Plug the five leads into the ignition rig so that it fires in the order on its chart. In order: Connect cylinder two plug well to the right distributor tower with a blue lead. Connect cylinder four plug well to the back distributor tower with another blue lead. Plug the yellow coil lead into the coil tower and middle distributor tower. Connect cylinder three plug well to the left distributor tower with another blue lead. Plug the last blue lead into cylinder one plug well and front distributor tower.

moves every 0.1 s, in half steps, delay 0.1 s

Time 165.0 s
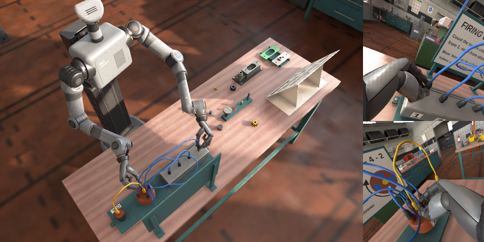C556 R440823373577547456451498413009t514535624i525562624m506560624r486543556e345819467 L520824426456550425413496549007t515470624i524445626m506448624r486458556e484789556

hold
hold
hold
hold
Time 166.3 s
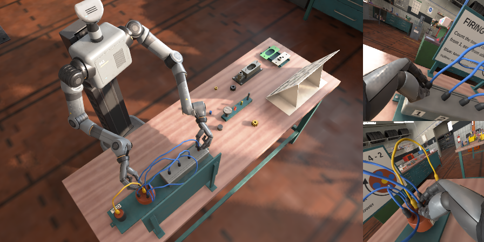C556 R440825373577547456451498413009t514536623i525563624m506560624r486543556e345819468 L520828426456549425413497549007t515470624i524445626m506448624r486458556e483790555

hold
L500512497
Li498521491m500502500
hold
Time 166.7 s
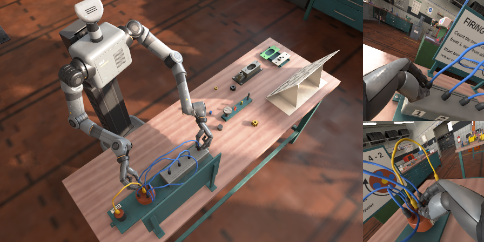C556 R440825373577546456451498413008t514536623i525562624m506560624r486543556e345819468 L520828426456549425413497549007t515470624i524445626m506448624r486458556e483790555

hold
hold
hold
R501508498t501515495i499491498m500491496 L500506497t504480494i499516493
R501502498t500505498i500497499m500497498 L500502497t501493499i500506499m500501500
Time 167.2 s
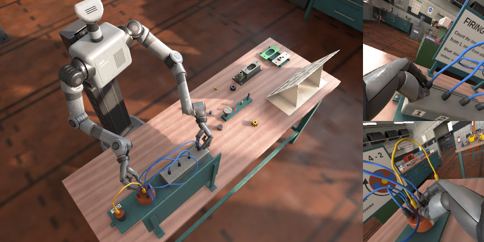C556 R440825373577546456451498413008t514536623i525563624m506560624r486543556e345819468 L520828426456549425413497549007t515470624i524445626m506448625r486458556e483790555

R501500498t500499500i500501500m500501500 L500500497t500501500i500499500m500499500
Rt500499500 Li500499500m500498500
Rt500498500i500502500m500502500 Lt501501500i500498500m500497500
R498500499t500498500i500502500m500503500 L498500499t501501499i500498499m500497500
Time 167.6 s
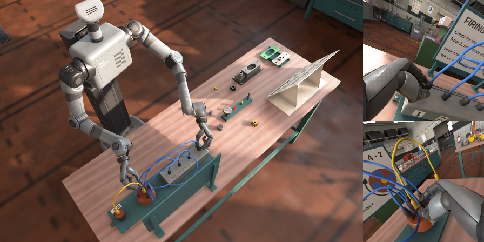C556 R440825373577547456451498413012t514534624i525564624m506562624r486543556e345819468 L521828426456550425413496549011t515473624i524443626m506447624r486458556e483790555

R500494497t501494500i500505500m500505500r500499502 L497494497t501504499i501493499m500492500r500501502
R501488498t502494500i500504500m500503500r500499505 L497486497t501507499i501487500m500487500r500501505
R501482498i500501500r500499505 L494480498t501504500i501492499m500490500r500502507
R501478498i500498500r500499505 L494478500t501500500r500502506
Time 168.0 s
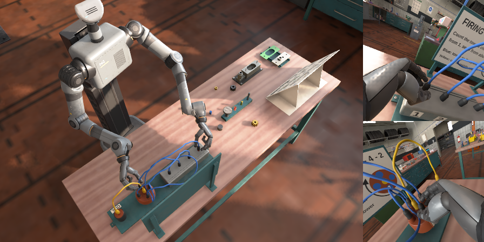C556 R440824373576547456451498413022t515529624i526569624m506566624r487542560e345819467 L520826426456550425413497549026t516478623i525434626m506436624r487459559e483790555

R501480498t501499500i500497500r500499505 L494482500t501496500i500501499r500501505
R501488498t501500500r500499504e498498490 L496488499t501495500
R501494498r500499503 L498494499r500499502
hold
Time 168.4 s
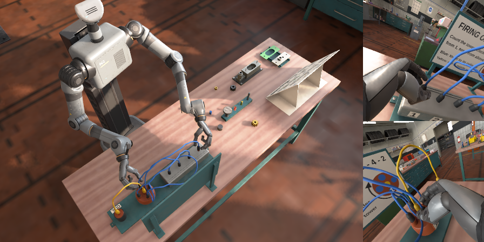C556 R441820372576547456451498413022t517528624i525566624m506566624r487541566e345818466 L519823426456550425413496549024t517474623i525434624m506433624r487460565e483791556

Lr500500501
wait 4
R500502500
hold
hold
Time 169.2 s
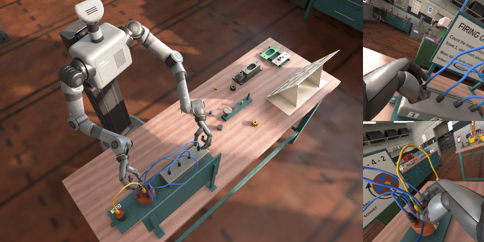C556 R441820372576547456451498413022t517527624i525566624m506566624r487540567e345818465 L519823426456550425413496549023t517473623i525434624m506433624r487460567e483791556

hold
Rt500505500i500496500m500496500 Lt500496500i500504500m500504500
hold
Rt500505500i500496500m500496500 Li500504500m500504500
Rt500504500i500496500m500496500 Lt500497500i500504500m500504500
Rt500504500i500496500m500496500 Lt500497500i500504500m500504500
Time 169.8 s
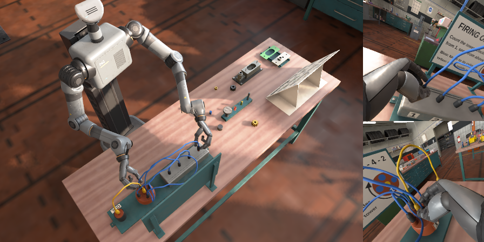C556 R441820372577547456451498413013t517532624i525562624m506562624r487540567e345818466 L519823426456550425413496549016t517470623i525437624m506437624r487460567e483791556

Rt500504500i500495500m500498500 Li500504500m500505500
R499500502t500502500i500495500m500501500 Lt500497500i500504500m500499500
Rt500499500i500495500 Lt500501500i500505500
Ri500495500 L497502500i500505500
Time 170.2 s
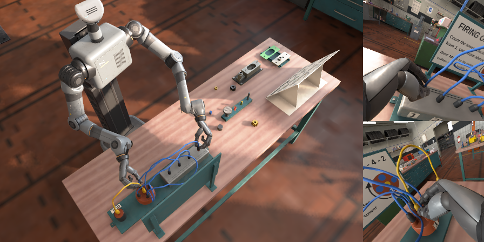C556 R441820372576547456451498413007t517535624i524557625m506561625r487540567e345818466 L519823426456550425413497549010t517468623i524442625m506440625r487460567e483790556

Ri499494500 Li500505500
Ri499493499 Lt501490497i500504498m500505498r500500499
Rt501506498i500495498m500498499 Lt502479494i499509496m500510496r500500497
Rt502518494i499490496m500492497r500500498 Lt503470488i499513493m500515493
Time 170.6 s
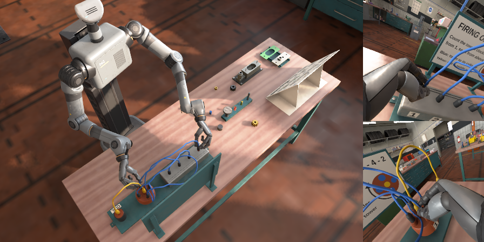C556 R440820372577547456451498413007t517533624i524553626m506561624r487540567e345818466 L519823426456550425413497549008t517467623i524446625m506439624r487460566e483791556

Rt502523492i499489495m500490496r500500497 Lt502478492i499510496m500511496r500500497
R503504500t502518494i499492496m500495498r500500497 Lt502481493i499509496r500500497
Rt501513497i500494498m500499500r500500497 Lt502478491i499511495m500512495r500500497
Rt501511497i500495498r500501498 L501502498t502480493i499510496r500500497
